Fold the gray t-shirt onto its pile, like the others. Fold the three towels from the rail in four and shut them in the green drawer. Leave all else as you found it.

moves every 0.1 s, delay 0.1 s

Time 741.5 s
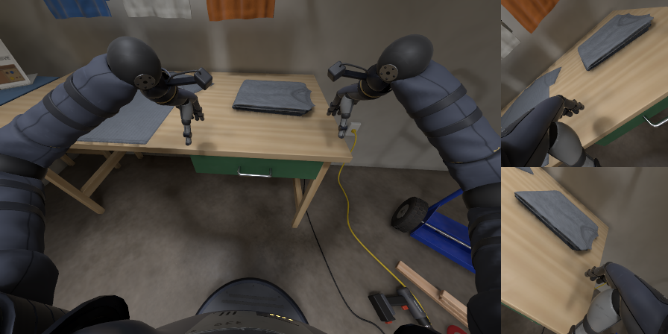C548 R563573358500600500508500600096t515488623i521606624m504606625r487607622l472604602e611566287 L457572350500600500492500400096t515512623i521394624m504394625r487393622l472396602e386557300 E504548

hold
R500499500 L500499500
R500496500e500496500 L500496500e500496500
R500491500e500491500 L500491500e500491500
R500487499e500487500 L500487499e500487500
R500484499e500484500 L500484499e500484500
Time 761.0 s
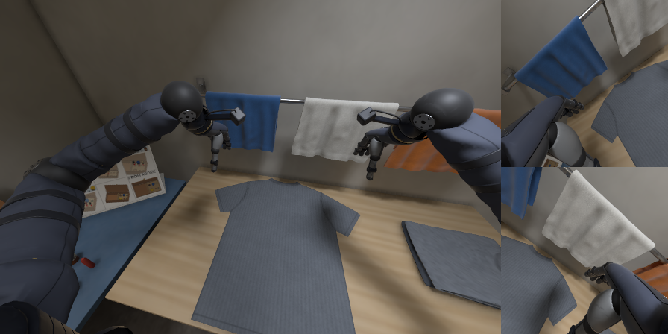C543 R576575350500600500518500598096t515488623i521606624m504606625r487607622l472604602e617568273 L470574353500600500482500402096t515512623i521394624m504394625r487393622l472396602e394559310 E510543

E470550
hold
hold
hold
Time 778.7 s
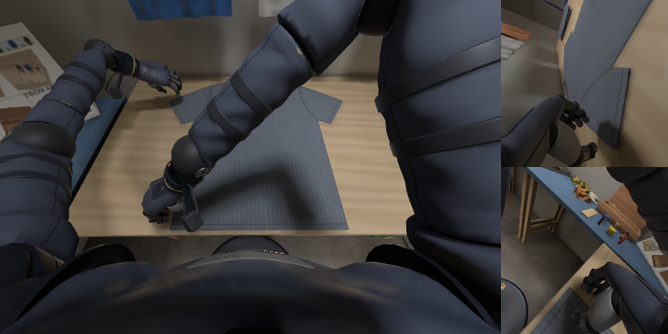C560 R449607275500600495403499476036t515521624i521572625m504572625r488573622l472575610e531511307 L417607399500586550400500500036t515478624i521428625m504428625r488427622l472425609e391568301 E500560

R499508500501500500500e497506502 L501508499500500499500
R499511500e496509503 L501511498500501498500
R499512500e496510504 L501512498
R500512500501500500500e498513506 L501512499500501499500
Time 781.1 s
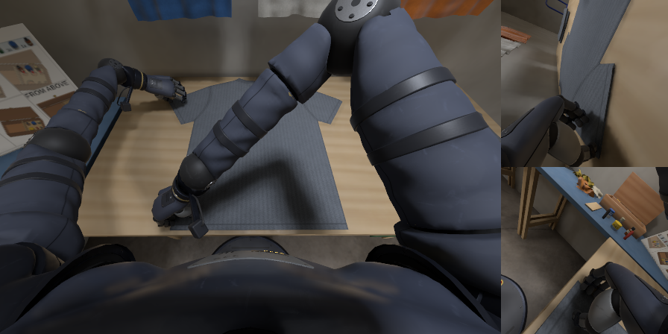C560 R448619275500600496403499476036t515521624i521572625m504572625r488573622l472575610e530525313 L419619400505586550400504503036t515478624i521428625m504428625r488427622l472425609e395573302 E500560

Rm500501501
Ri500501500
hold
Rt501500500
Rt501505500i500496500m500496500r500496500l500497500 Lt500497501i501503501m500505500r500504500l500504500
Ri500495500m500495500r500495500l500496500 L500503501t500496500i500504500r500505500l500505500
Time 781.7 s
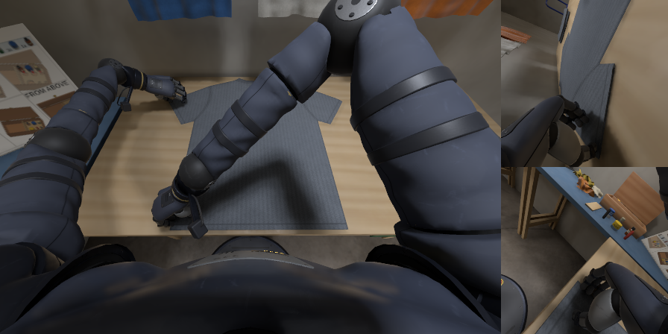C560 R448619275500600497403500476036t515521625i521572625m504572625r488573622l472575610e530525312 L419619400505586550400505503035t515478624i521428625m504428625r488427622l472425609e395573302 E500560

Ri500495500m500495500r500495500 Lt500496500i500505500m500505500r500505500l500505500
R500502501t500506500i500495500m500495500r500495500l500496500 L499504501t500495500i500507500m500505500r500505500l500505500
Rt500506500i500495500m500495500r500495500l500495500 Lm500505500r500505500l500505500
Rt500506500i500495500m500495500r500495500l500495500 L498505501t500496500i500506500m500505500r500505500l500505500
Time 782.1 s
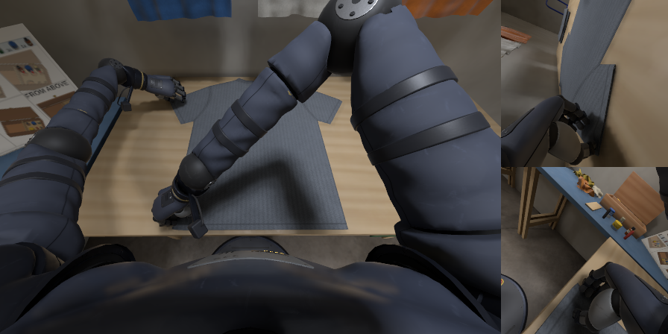C560 R448619276501600497403500476027t515524625i521566625m504566625r488567622l472570610e530525312 L419619400506586550400505503025t515473624i521432626m504434626r488434622l472432609e395573302 E500560

Rt501507499i500495500m500495500r500495500l500494500 Lt500496500i500509499m500506500r500505500l500505500
Rt501508499i500495500m500495500r500495500l500494500 L498505501t500496500m500505500r500505500l500505500
Ri500495500m500495500r500495500l500494500 Lt500496500i501509499m500506500r500505500l500505500
Rt500506500i500494500m500495500r500495500l500494500 Lt500496500i501508499m500506500r500505500l500505500
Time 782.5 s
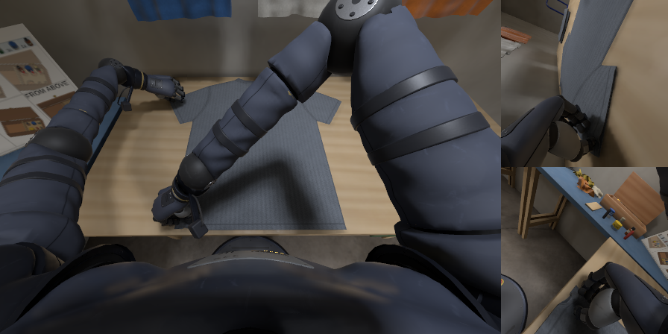C560 R448619276500600497403500476016t515529625i521560626m504560625r488560622l472563610e530525312 L419619400506586551400505503015t515469624i520438626m504441626r488440622l472438609e395573302 E500560

Rt500505500i500494500m500495500r500495500l500494500 Lt500495500i501507499m500506500r500505500l500505500
Rt500506500i500494500m500495500r500495500l500494500 L498506501t500495500i500508499m500506499r500505500l500505500
Rt500507500i500494500m500495500r500494500l501493499 Lt500495500m500506500r500505500l501505500
Rt501507500i500494499m500494500r500494500l501493499 Lt500495500i500507500m500505500r500505500l501505500
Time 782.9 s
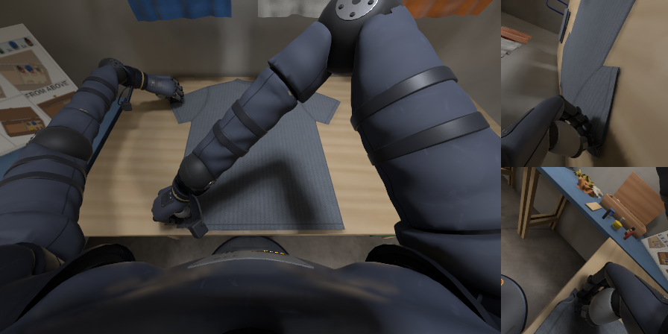C560 R448619276500600497403499476006t514533625i521554626m504554626r488554622l472555610e530525313 L419619400506586551400505503003t516464625i521443626m504448625r488446622l472444609e396573303 E500560

Rt501503499i500493498m500494499r500494500 Lt499495500i500507499m500504500r500506500l500505500
Rt501506498i500497499m500498499l500497500 Lt499495500i500508499l500505500
Rt502519494i499492497m500495497 Lt500494500i500508498
Rt503531488i498486494m501493496 Lt500494499i500503499
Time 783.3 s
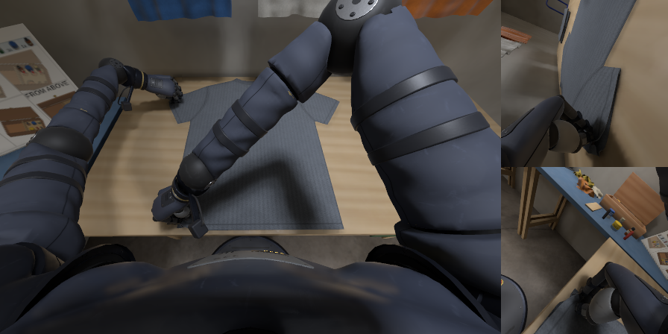C560 R448619276500600497403499476001t514534625i521549625m504551626r487548622l472549609e530525313 L419619400506586551400505503000t515460625i521449626m504452626r488452622l472450609e396573303 E500560

Rt505538483i498482492m501490495
Lt501486495i499509497m500505498
R499502500500500500500 Lt503475488i498515494m501508496
Lt504467482i498520491m501511494
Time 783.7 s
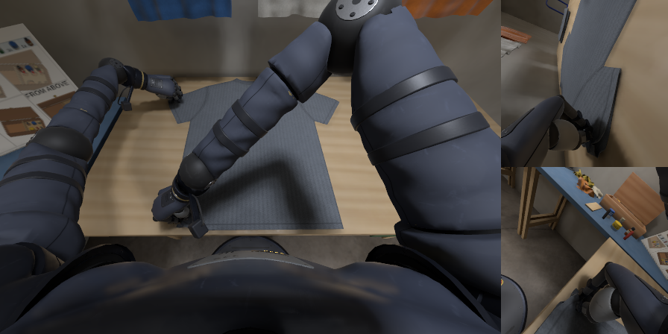C560 R448619276500600497403499476000t514536625i521549625m504551626r488548622l472549609e530525313 L419619400506586551400505503000t514457625i521449626m504452626r488453622l472451609e396573303 E500560

R500503501i498482491
Lm500510494
hold
hold
R499502501 L499507500
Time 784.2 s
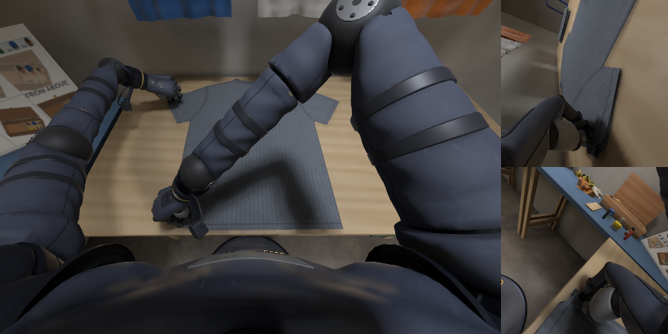C560 R448619276500600497403499476000t514537625i522550625m504551626r488548622l472549609e530525313 L419619401505586551400505503000t516455624i521449626m507453626r488453622l472451609e396573303 E500560

hold
hold
R500503501r500499500 L499506499
hold
L498507500
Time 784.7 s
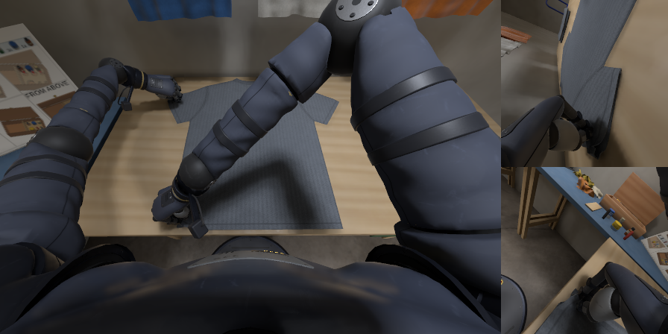C560 R448619276500600497403499476000t514537625i522549625m504551626r488548622l472549609e530525313 L419619401505586551400505503000t516455624i521449626m507453626r488453622l472451609e396573303 E500560

R500502501
hold
R500503501
L499506499
hold
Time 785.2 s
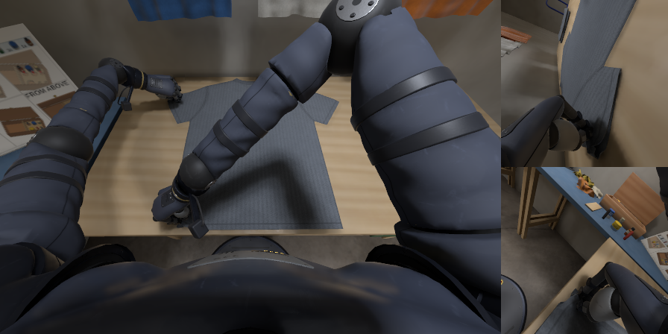C560 R448619276500600497403499476000t514537625i522549625m504551626r487547622l472549609e530525313 L419619401506586551400505503000t516455624i521449626m507453626r488453622l472451609e396573303 E500560

L499507500
hold
hold
R500500501e503504502 L499503500
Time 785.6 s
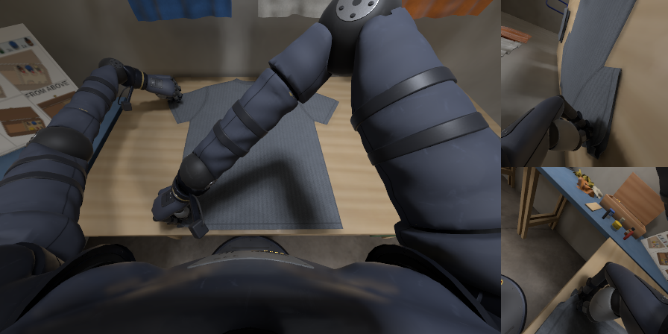C560 R448619276500600497403499476000t514537625i522549625m504551626r487547622l472549609e530525313 L419619401506586551400505503000t516455624i521449626m507453626r488453622l472451609e396573303 E500560

R500498501e505505503 L500499499498500501500
R501496500t506535483i497481491e506505503 L502494499
R502494499e507503503 L504489499
R502493499e508503503 L505486499t502476489i498516493m497508496
